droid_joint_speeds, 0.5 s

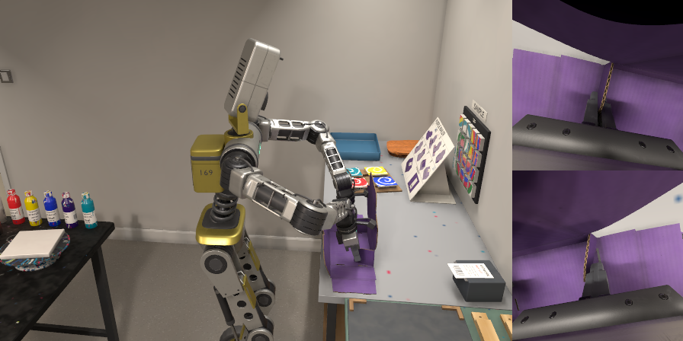R joints 81 44 -107 110 58 -63 78, 449 -163 35, 30 5 -95, -4 -100 -6, 0. L joints 82 21 -110 94 67 -65 78, 459 56 17, 22 -1 -98, -6 -100 0, 3. Torso joints 442. Base. Camera 219 -1530 961, -7 91 -40, 100 7 -3

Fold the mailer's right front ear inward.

[0.08, 0.43, -0.09, 0.09, 0.58, -0.21, -0.56, 1.00, 0.00, 0.00, 0.00, 0.00, 0.00, 0.00, 0.00, 0.95, 0.001, 0.000, 0.000, 0.000]
